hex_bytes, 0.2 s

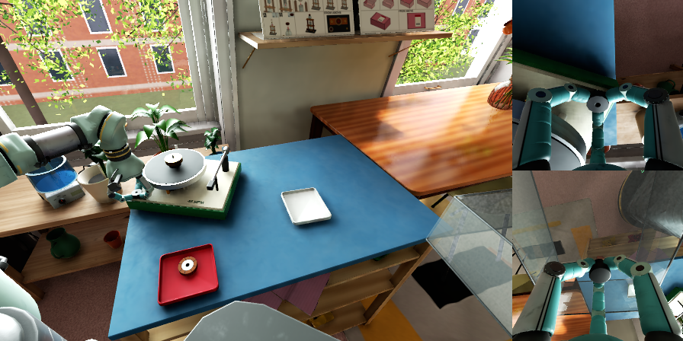R 456 231 120, 0 100 0, -91 0 41, 15, tips 0 -13 144, 14 10 144, -13 10 145. L -362 489 496, 0 100 0, -77 0 -64, 25, tips 0 21 132, 17 -10 132, -17 -9 132. Base. Head 24 38. Camera 533, 0 62 79, 100 0 0

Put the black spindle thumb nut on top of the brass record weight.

800800800800800800B4B8008008008008008008008008007FF7FD771800800800EE4800800800800800800800800800800800800800800
